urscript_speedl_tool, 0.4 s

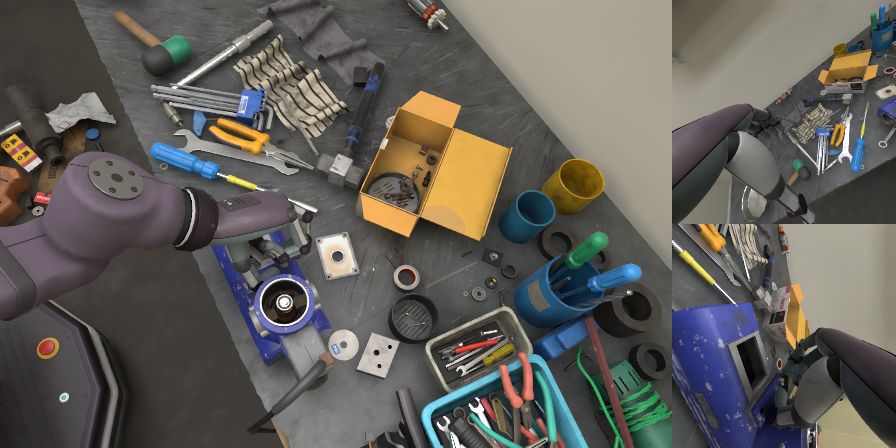R -20 587 202, 44 82 -37, 68 -4 74, 9, tips 15 24 121, 16 62 123, 7 35 76, -9 32 66, -22 32 60. L -286 357 489, 0 100 0, -87 0 -49, 114, tips 15 24 137, 21 -109 141, 4 -109 140, -13 -110 136, -28 -111 118. Camera 690, 6 91 41, 100 -7 0

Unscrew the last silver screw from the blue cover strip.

speedl(in_tool([-0.001, -0.006, 0.000, 0.69, -0.04, 0.98]), a=5) # right
rq_move(229) # right
set_thumb([0.003, -0.003, 0.002]) # right
set_index([-0.001, -0.004, 0.000]) # right
set_middle([0.002, -0.002, 0.003]) # right
set_ring([0.000, 0.001, 0.003]) # right
set_little([-0.001, 0.000, 0.004]) # right
speedl(in_tool([0.000, 0.000, 0.000, 0.00, 0.00, 0.00]), a=5) # left
rq_move(0) # left
set_thumb([0.000, 0.000, 0.000]) # left
set_index([0.000, 0.000, 0.000]) # left
set_middle([0.000, 0.000, 0.000]) # left
set_ring([0.000, 0.000, 0.000]) # left
set_little([0.000, 0.000, 0.000]) # left
